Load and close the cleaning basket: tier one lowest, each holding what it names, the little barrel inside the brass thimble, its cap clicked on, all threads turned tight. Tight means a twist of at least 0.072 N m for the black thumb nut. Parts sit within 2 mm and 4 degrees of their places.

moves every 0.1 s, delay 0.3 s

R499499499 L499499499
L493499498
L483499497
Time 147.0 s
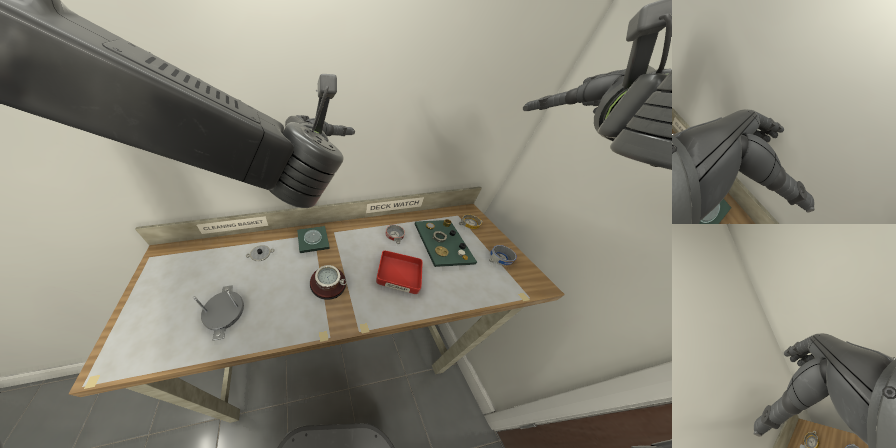C544 R585521343481536591594479527081t513490603i518589604m503590605r489590602l476588586e622517243 L497536355555522581583497444080t513510603i518411604m503411605r489410602l476412586e435491278

L467500494
L451500492e458503484
L439500490e440512481
R498499498 L432499489e425527480
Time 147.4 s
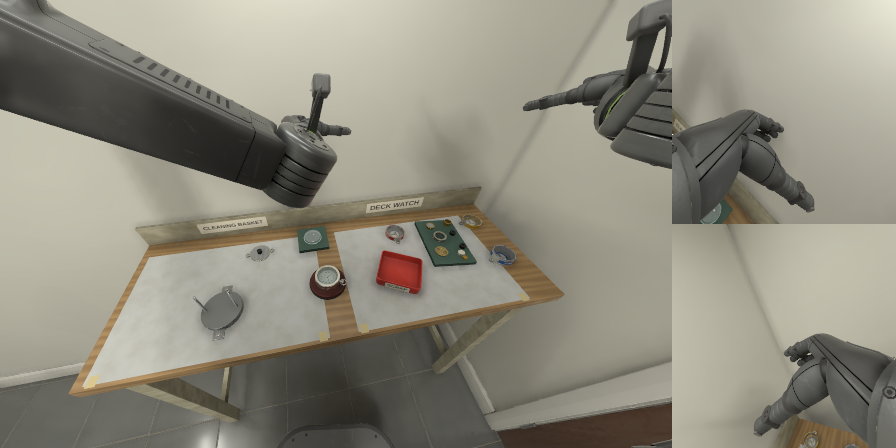C544 R585521343481536591594479527081t513490603i518589604m503590605r489590602l476588586e622517242 L494536354555522581583497444080t513510603i518411604m503411605r489410602l476412586e433491278

L430500489e415545480
L429500490e414559475
L428500490e419568468
L428500489e428575461
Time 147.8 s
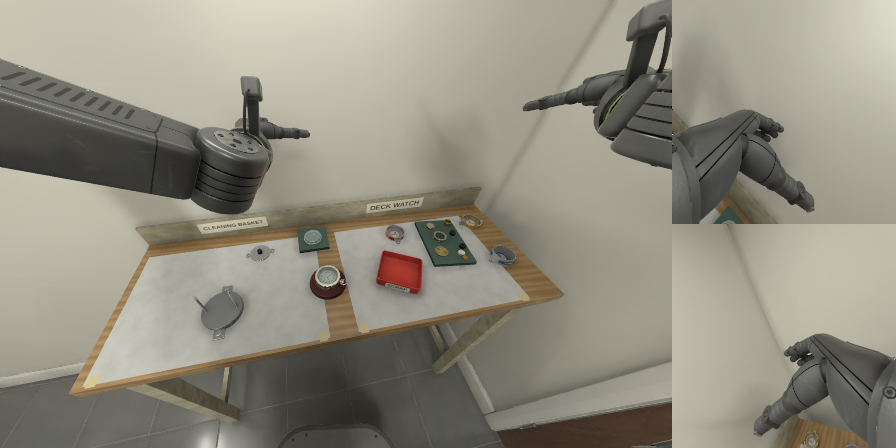C544 R585521343481536591594479528081t513490603i518589604m503590605r489590602l476588586e622517243 L475536352555522580583497444080t513510603i518411604m503411605r489410602l476412586e415495272

L428499489e439577455
L427500489e453574450
L427500489
L428500489
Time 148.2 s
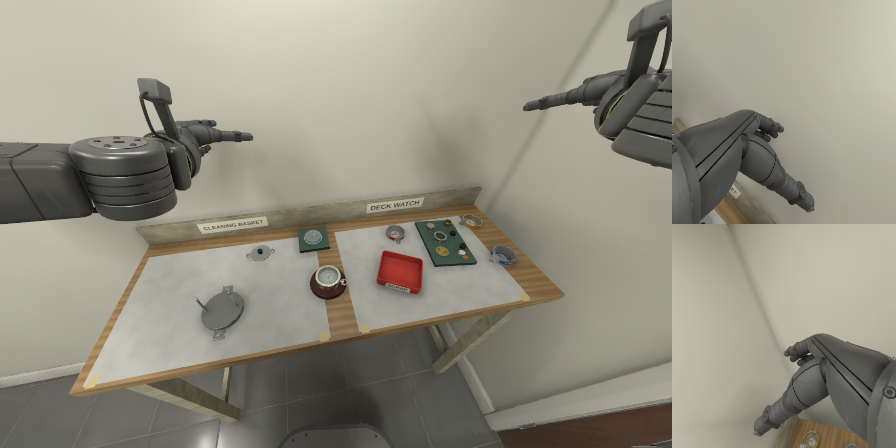C544 R585521343481536591594479528081t513490603i518589604m503590605r489590602l476588586e623517242 L452536348555523580583497444080t513510603i518411604m503411605r489410602l476412586e388516262

L429499489
L429499489
L429499489
L429499489
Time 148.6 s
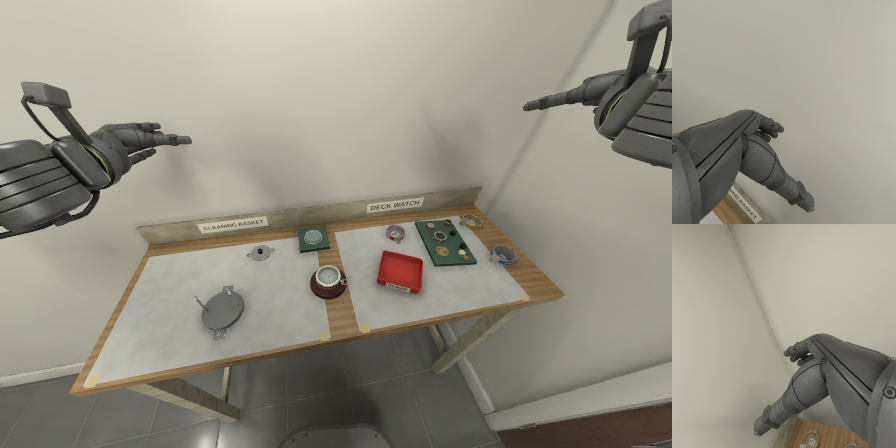C544 R585520343481536591594479528081t513490603i518589604m503590605r489590602l476588586e623517243 L428536345555522580583497444080t513510603i518411604m503411605r489410602l476412586e374539245

L429500489
L429500489
L431500489
L435499490
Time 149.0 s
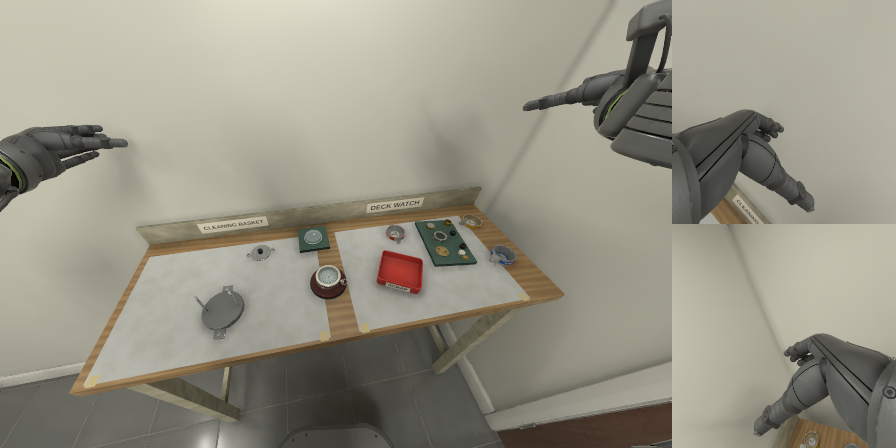C544 R585520343481536591594479528081t513490603i518589604m503590605r489590602l476588586e623517243 L404536342555522580583497444080t513510603i518411604m503411605r489410602l476412586e372555231

L447499491e502509493
L461499493
L477499495
hold
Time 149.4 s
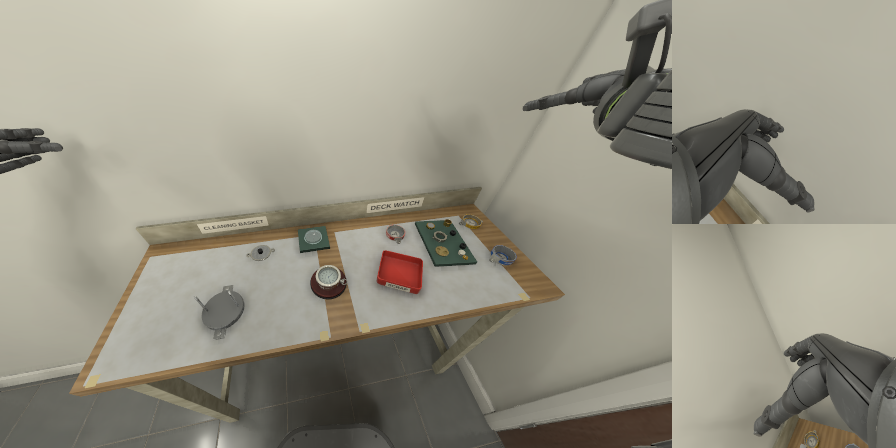C544 R585520343481536591594479528081t513490603i518589604m503590605r489590602l476588586e623517243 L381536339555522580583497444080t513510603i518411604m503410605r489410602l476412586e373562224

hold
hold
hold
hold
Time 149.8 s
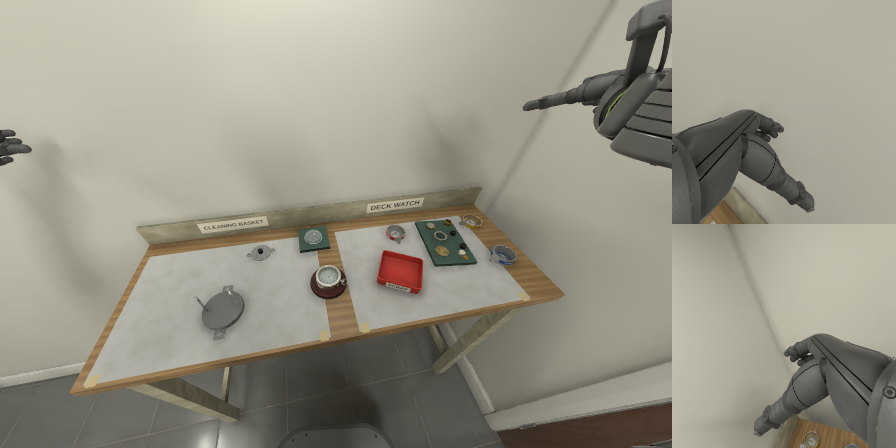C544 R585520343481536591594479527081t513490603i518589604m503590605r489590602l476588586e623517243 L373536338555522581583497444080t513510603i518411604m503410605r489410602l476412586e374563224

hold
L501498499
hold
hold
L501499498
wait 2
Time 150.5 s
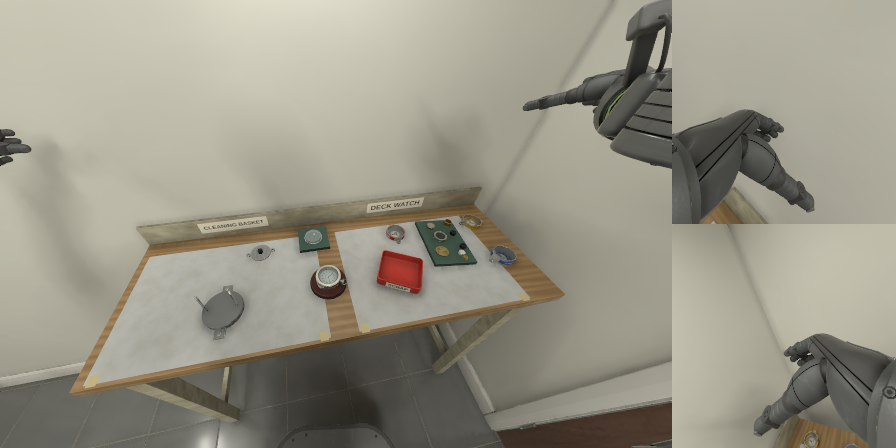C544 R585520343481536591594479527081t513490603i518589604m503590605r489590602l476588586e623517243 L373536338555522581583497444080t513510603i518411604m503410605r489410602l476412586e374563224

hold
R502500499
R506502499499501501500
R515505499498503503500e504507497 L501499499
R525510499497505505500e507512494
R535517499495507508500e510519492
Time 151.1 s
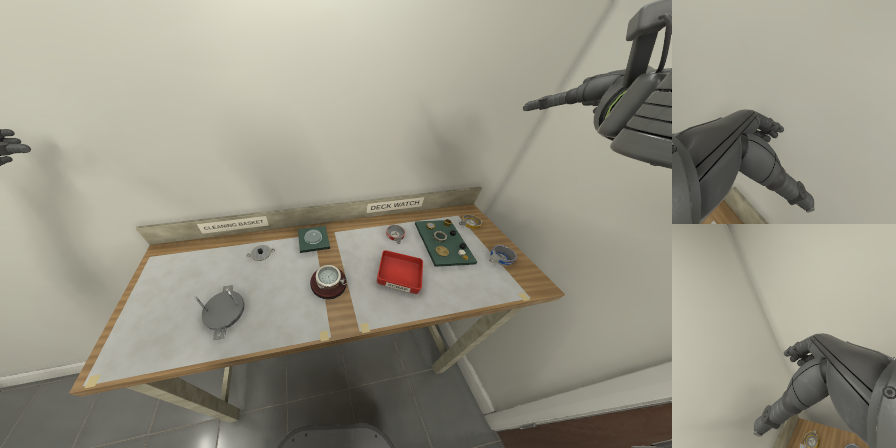C544 R585521343481536591594479527081t513490603i518589604m503590605r489590602l476588586e623517243 L373536337555522581583497444080t513510603i518411604m503410605r489410602l476412586e374563223

R543526500493508510500e512526492
R547536501490508513500e513533493
R546546502488507515500e513540496
R540557505486505518500e512545501
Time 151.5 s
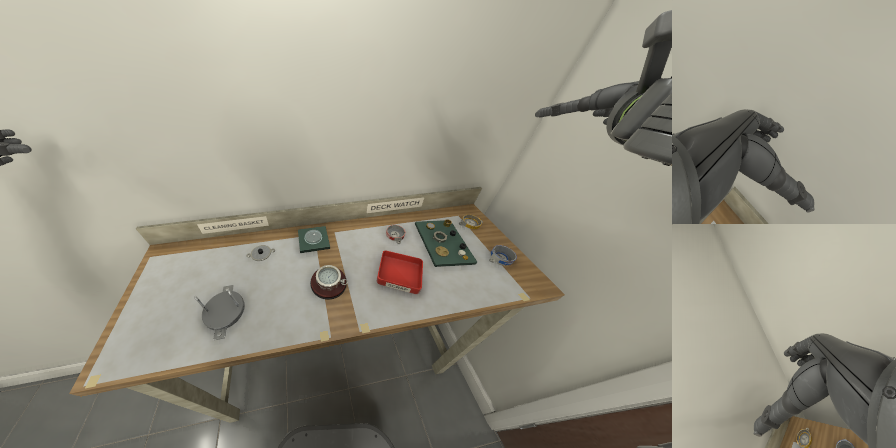C544 R594525343484539591596486523081t513490603i518589604m503590605r489590602l476588586e625521241 L373536337555522581583497444080t513510603i518411604m503410605r489410602l476412586e374563223

R530567509484502519500e510549508
R515576514482498520500e508552517
R496581519481494519500e503553526
R475583525480488518500e498553538
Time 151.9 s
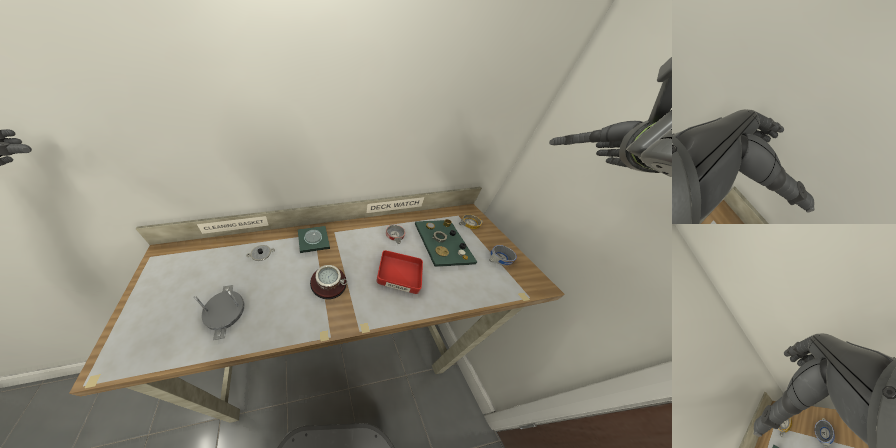C544 R608541345482548586598506517081t513490603i518589604m503590605r489590602l476588586e629533240 L373536337555522581583497444080t513510603i518411604m503410605r489410602l476412586e374563224

R454580529479483515500e492547547
R435573532479478512500e485538556
R420563531480474507500e478525564
R411553528481471501500e472513568
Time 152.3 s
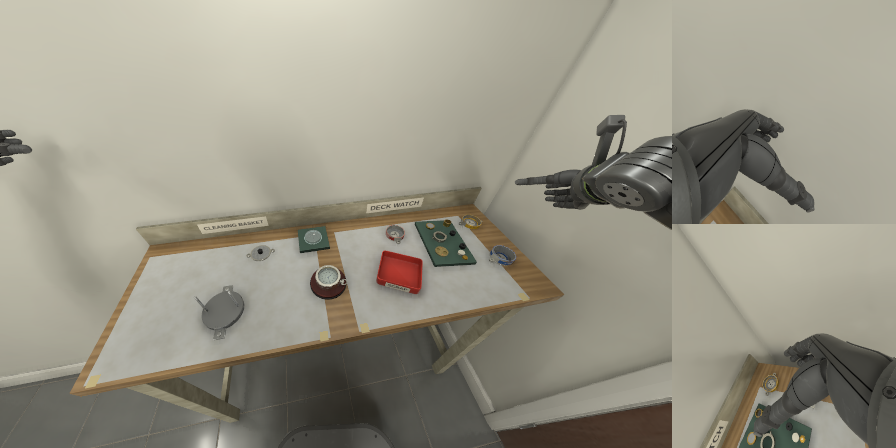C544 R606568351464560572593532520081t513490603i518589604m503590605r489590602l476588586e630551247 L373536337555522581583497444080t513510603i518411604m503410605r489410602l476412586e373563224

R409543523483469496500e468500567
R413533518485469490500e464488565
R423524514487470485500e460475562
R437516511489473481500e459465555
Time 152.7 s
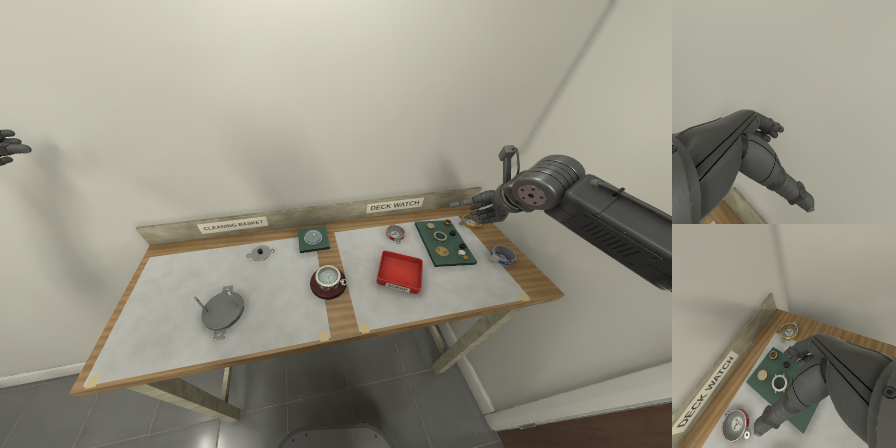C544 R579590361442570542581545537081t513490603i518589604m503590605r489590602l476588586e624561266 L373536337555522581583497445080t513510603i518411604m503410605r489410602l476412586e374563223

R454508510492476477500e458457546 Le500499500
R470501510494480475500e459453537
R486494511496483474500e460451529
R499488512498487474500e462451521
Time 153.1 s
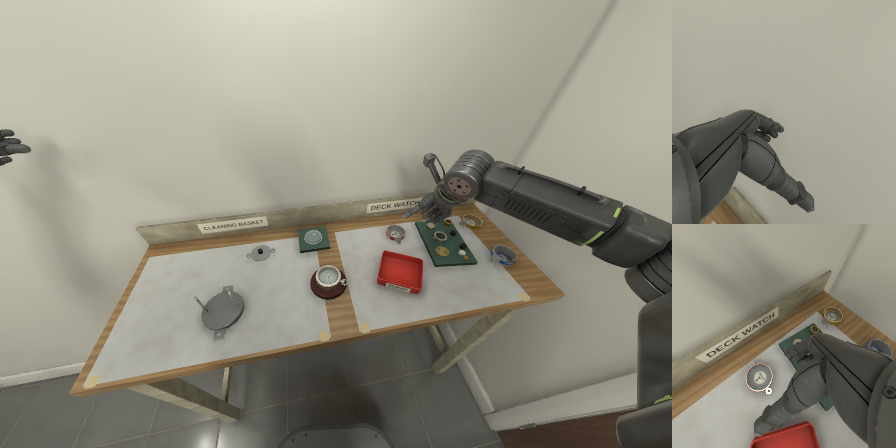C544 R554599365446583511572539557081t513490603i518589604m503590605r489590602l476588586e612555287 L373536337555522581583497445080t513510603i518411604m503410605r489410602l476412586e374563223

R509482513500491475500e466452513
R514478512501494477500e469457508
R517476511501496480500e473463504
R517478509501497483500e478470502
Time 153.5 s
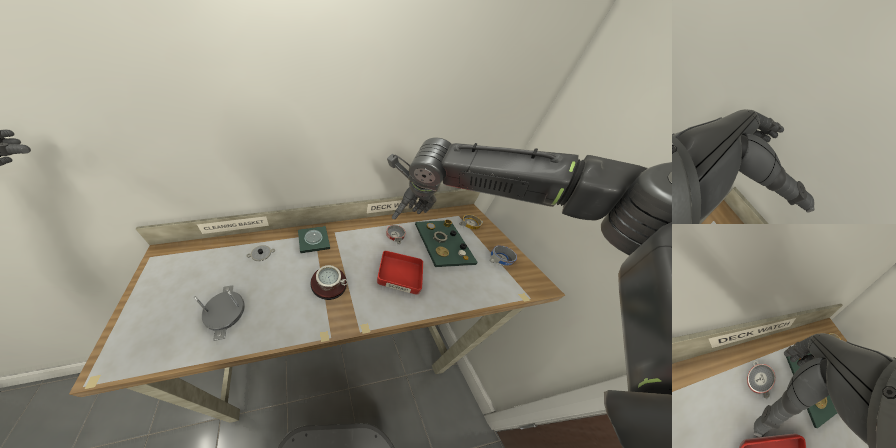C544 R549597369472596498569521569081t513490603i518589604m503590605r489590602l476588586e599539298 L373536337555522581583497445080t513510603i518411604m503410605r489410602l476412586e374563223

R515481507502499487500e484478500
R510487504502499491500e489486500
R506493502e493493500
hold
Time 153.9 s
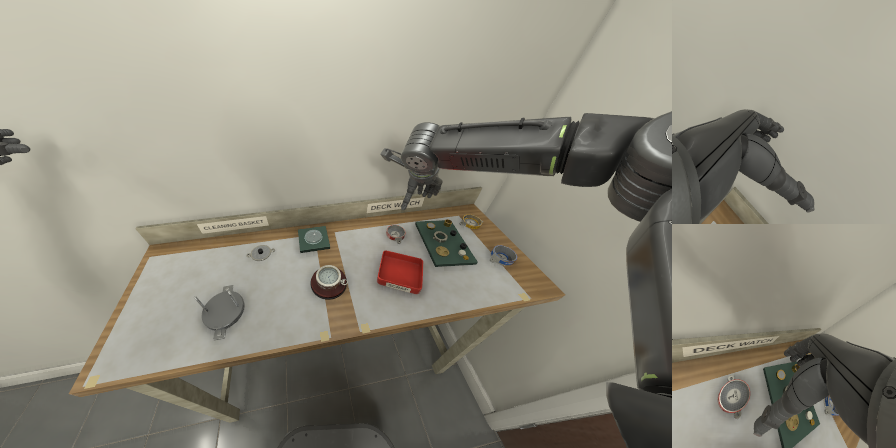C544 R555590373494600499568505573081t513490603i518589604m503590605r489590602l476588586e590526299 L373536337555522581583497445080t513510603i518411604m503410605r489410602l476412586e374563223

hold
hold
hold
hold
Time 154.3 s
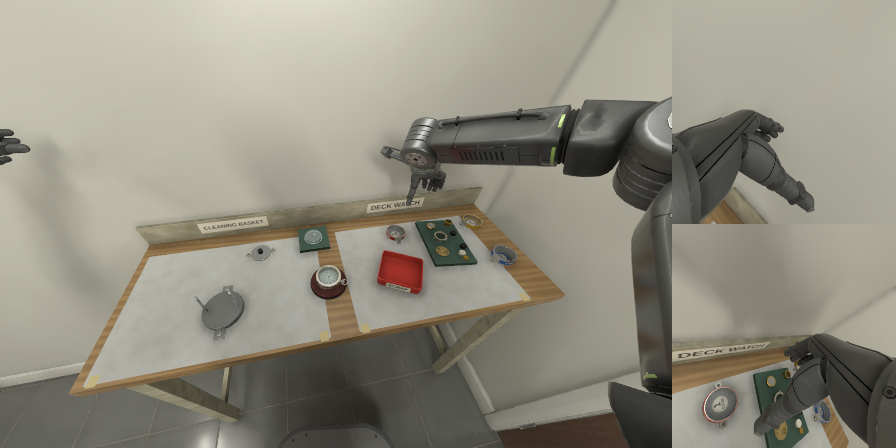C544 R557587374500600500568500573081t513490603i518589604m503590605r489590602l476588586e587522299 L373536337555522581583497444080t513510603i518411604m503410605r489410602l476412586e374563223

R502499498
hold
R502499498
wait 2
R501506499t500504501i500496501m500496500r500496500l500497502
R501513499i500495501m500495500r500495500
R501525498t500504501i500495501m500495500r500495500l500497502
R501534498t500505501m500499500r500497500l500498501
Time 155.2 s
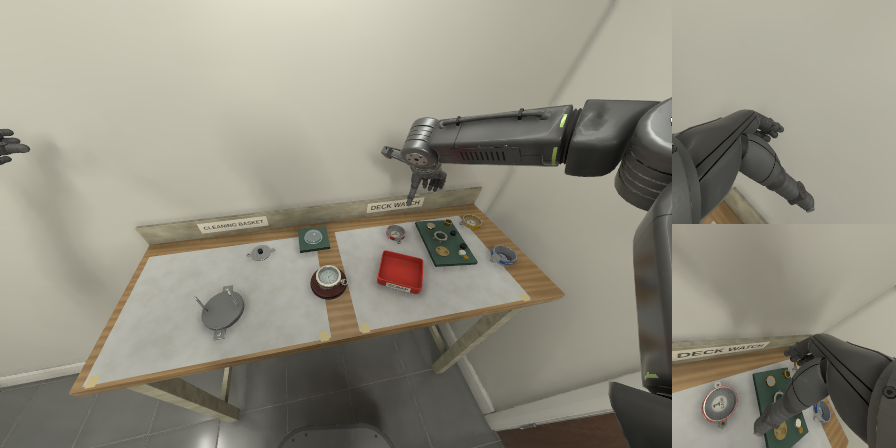C544 R557587374500600500568500573081t513490603i518589604m503590605r489590602l476588586e588522299 L373536337555522581583497444080t513510603i518411604m503410605r489410602l476412586e374563223

R501538498500501501500t500513502i500494501m500498500
R502538499t500504501i500498500m500499500e495517509
R501529499t500509501i500495501m500497500
R501520499500500500500t500494499i500503499m500499500
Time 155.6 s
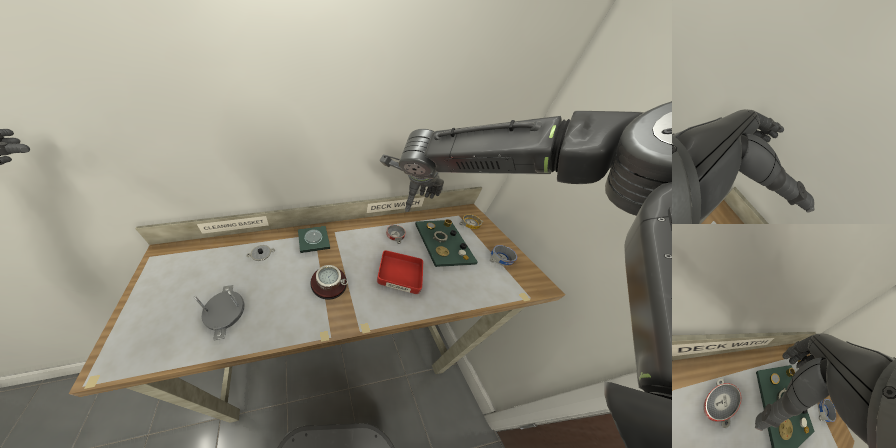C544 R557594374500600500568500573077t513494604i518584605m503585605r490584602l476584588e588525300 L373536337555522581583497444080t513510603i518411604m503410605r489410602l476412586e374563223

R501510499
R501504499
Rt500497499
hold
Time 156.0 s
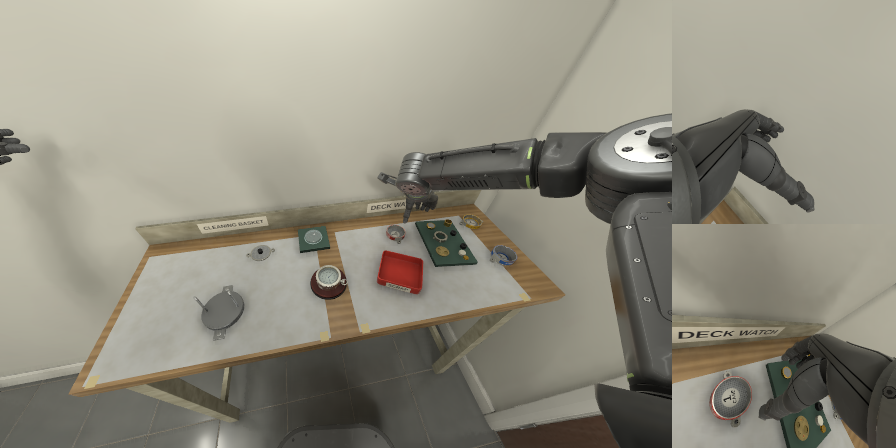C544 R557605373500600500569500573066t513502606i518580606m503583605r490584602l476584588e586530302 L373536337555522581583497444080t513510603i518411604m503410605r489410602l476412586e374563223

hold
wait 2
R496506499
R491512499
R484520499
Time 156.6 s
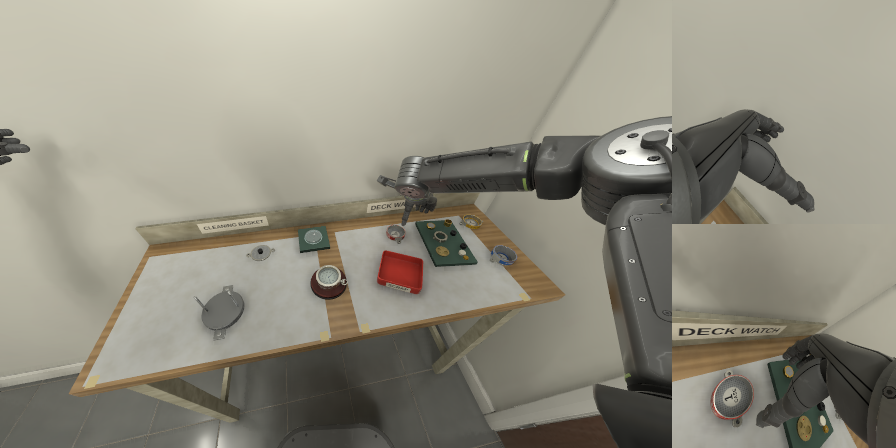C544 R557606374500600500568500573075t513496604i518583605m503583605r490584602l476584588e586530303 L373536337555522581583497444080t513510603i518411604m503410605r489410602l476412586e374563223

R481524500
R481525500
R486523500
R491520499
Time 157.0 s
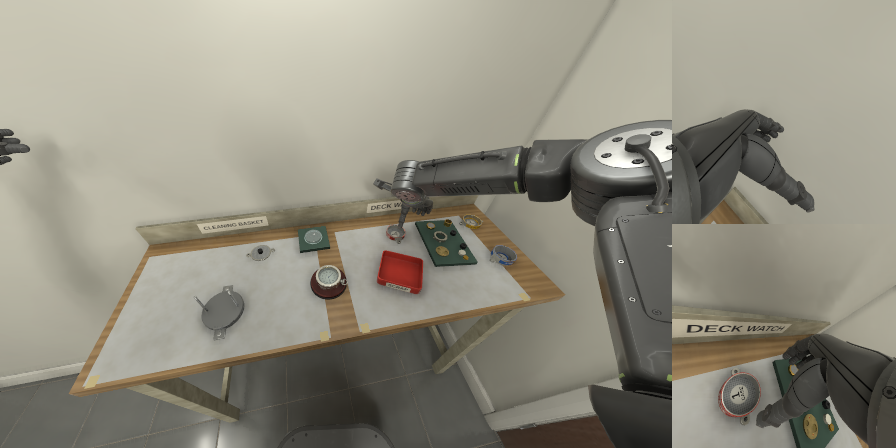C544 R555609374500600500569500573075t513496604i518583605m503583605r490584602l476584588e584532304 L373536337555522581583497444080t513510603i518411604m503410605r489410602l476412586e374563223

R495519499
R498516499e496514504
R500514499e499515503
R501509499e501513502
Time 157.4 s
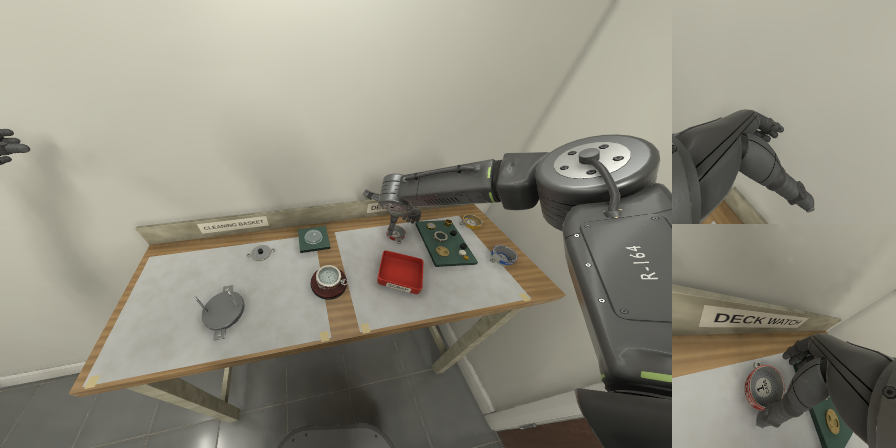C544 R549618374500600500569500573075t513496604i518583605m503583605r490584602l476584588e580537307 L373536337555522581583497444080t513510603i518411604m503410605r489410602l476412586e374563223

hold
hold
hold
hold
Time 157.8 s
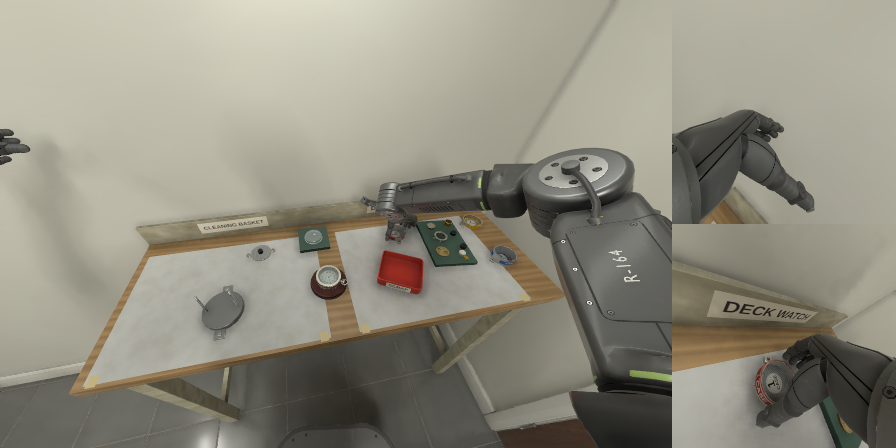C544 R548623374500600500568500573075t513496604i518583605m503583605r490584602l476584588e579542308 L373536337555522581583497444080t513510603i518411604m503410605r489410602l476412586e374563223

Rt500506500i500493500m500494500r500495500l500498501
Rt500511500i500488500m500489500r500489500l500494503
Rt500512500i500487500m500488500r500488500l500493503
Rt500501500i500499500m500499500r500493500l500491503
Rt500506500i500497500m500499500r500494500l501491501
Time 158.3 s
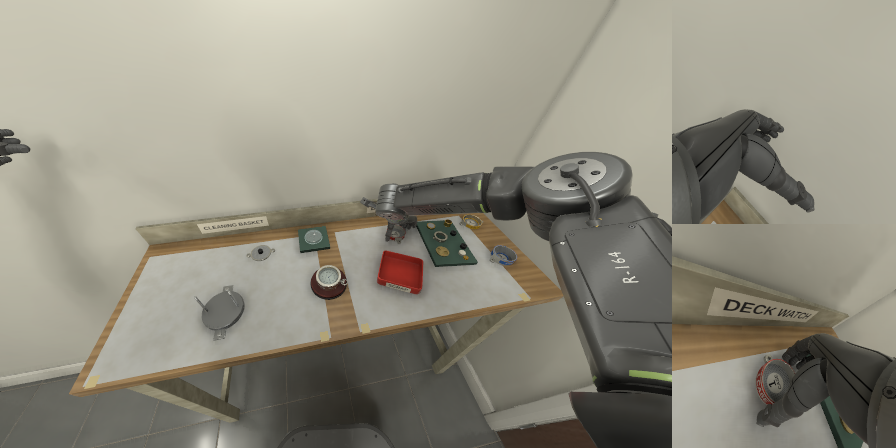C544 R549623374500600500568500573069t513499605i518579605m503580605r490581602l476583588e579542308 L373536337555522581583497444080t513510603i518411604m503410605r489410602l476412586e374563223

Rt500512500i500494500m500498500r500496500
Rt501517499i500490500m500495500r500498500l500498500
Rr500498500l500499500
Ri499490499m500495499r500497500l500498500
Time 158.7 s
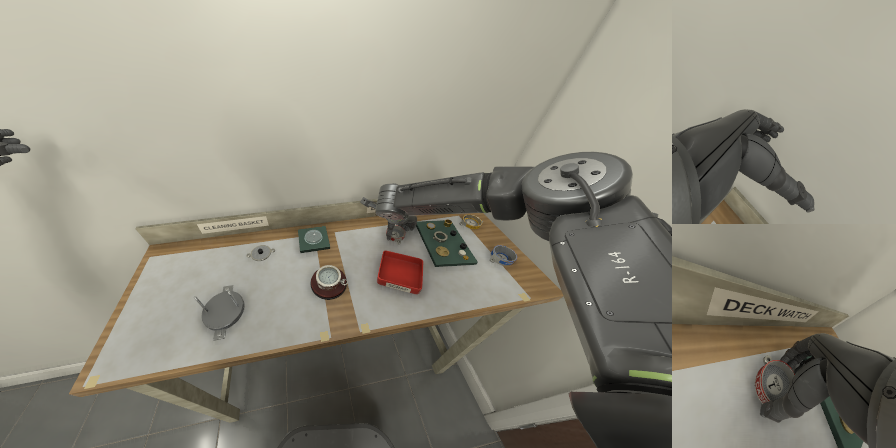C544 R549623374500600500568500573055t513506605i518573605m503574605r490571602l477571592e579542308 L373536337555522581583497444080t513510603i518411604m503410605r489410602l476412586e374563223

Ri499489499m500494499
hold
Rt500515499i500490500
hold
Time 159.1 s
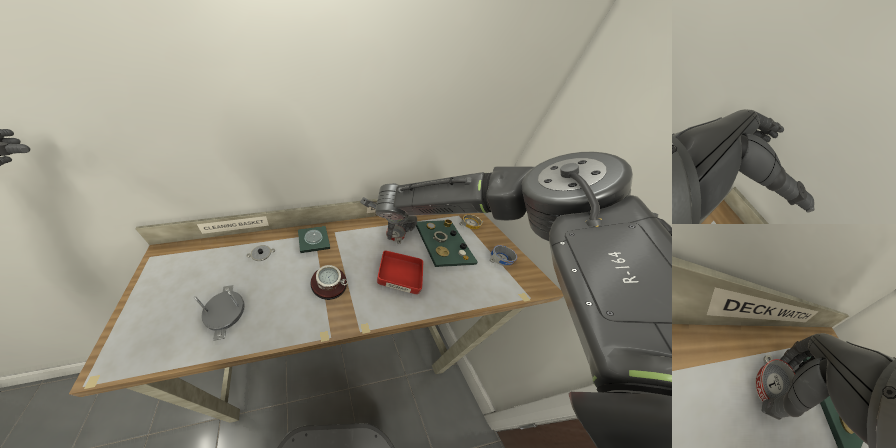C544 R549623374500600500568500573052t513508605i518572605m503573605r490567602l477569592e579542308 L373536337555522581583497444080t513510603i518411604m503410605r489410602l476412586e374563223

hold
R501490499
R500478499500499500500
R498460498500495500500
R493447495500490500500e510469490
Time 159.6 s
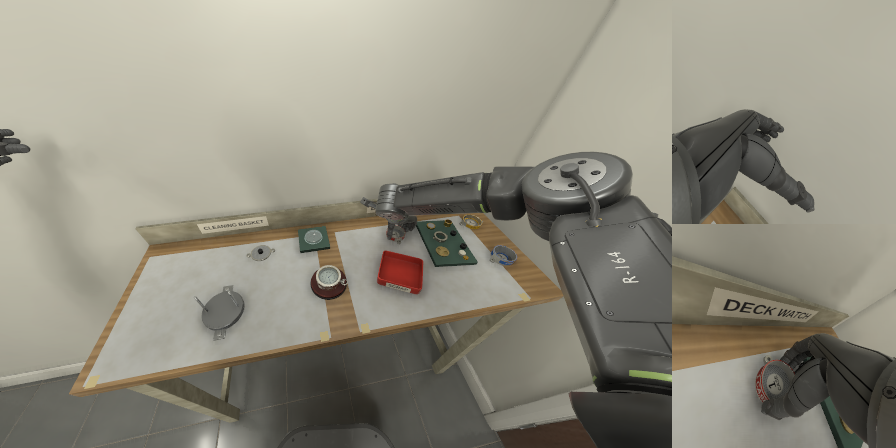C544 R549623374500600500568500573052t513507605i518572605m503572605r490567602l477568591e579542308 L373536337555522581583497444080t513510603i518411604m503410605r489410602l476412586e374563223

R483441490500485500500e508465489
R470442485500481500500
R458452480500479500500
R449464476499477500500
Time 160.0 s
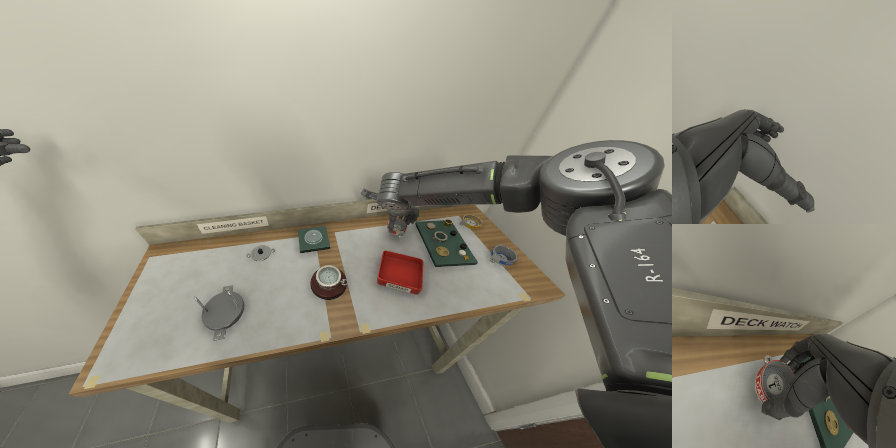C544 R548613373500600500565500576052t513507605i518571605m503572605r490567602l477568591e582537306 L373536337555522581583497444080t513510603i518411604m503410605r489410602l476412586e374563223

R444476474499476500500e487484499
R443485473500475501500e484488501
R444492473500475501500e482491503
R445496474500475501500e481495504
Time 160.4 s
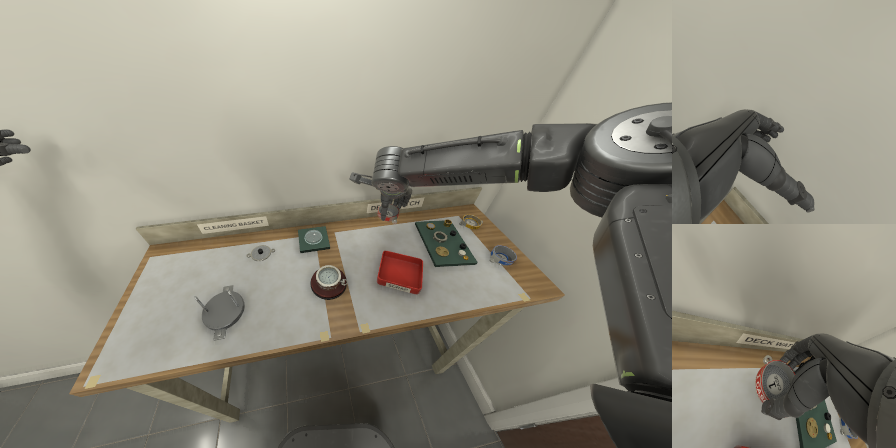C544 R535596368500600500546500589052t513507605i518571605m503572605r490567602l477568591e582527303 L373536337555522581583497444080t513510603i518411604m503410605r489410602l476412586e374563223

R446498474500475500500
R447499475500475501500
R447499475500476501500
R448500475499476501500e476501506
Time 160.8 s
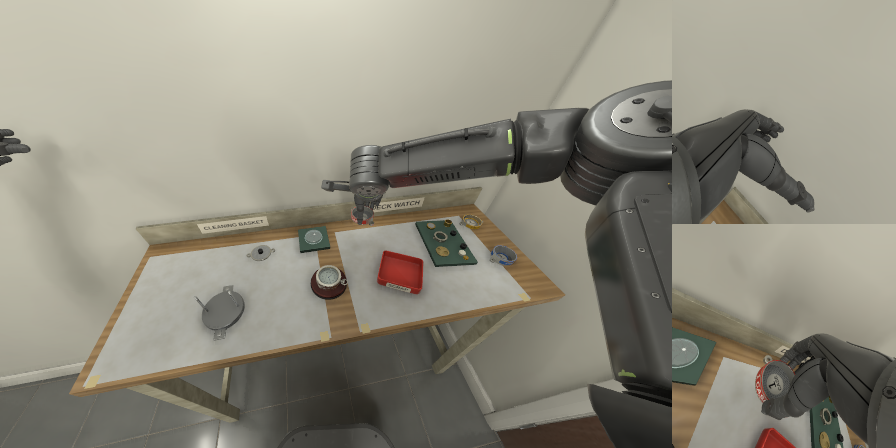C544 R516592359500600500519500598052t513507605i518571605m503572605r490567602l477568591e577523304 L373536337555522581583497444080t513510603i518411604m503410605r489410602l476412586e374563223

R447500474499475500500e473501506
R447499474500475500500e472501505
R446500474500475501500e470503505
R445501474500475501500
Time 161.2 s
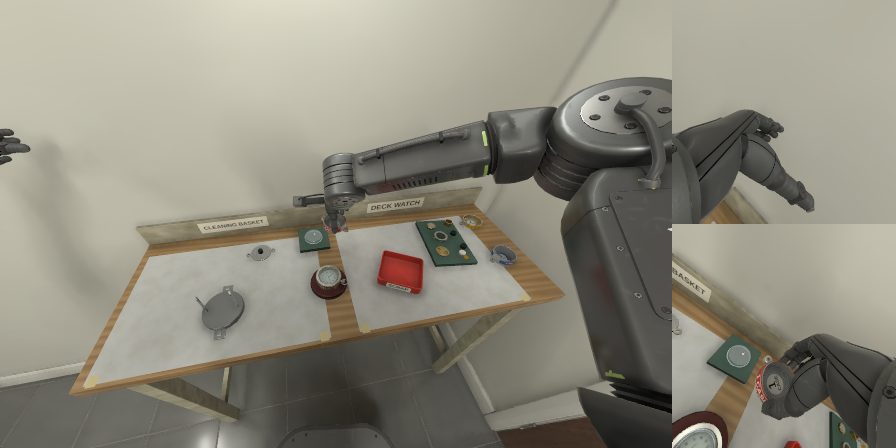C544 R498592351500600500491500600052t513507605i518571605m503572605r490567602l477568591e570523306 L373536337555522581583497445080t513510603i518411604m503410605r489410602l476412586e374563223

R443502473500475501500
R441504472500476501500
R439506471500476501500e458513503
R438509471500477501500e457521503
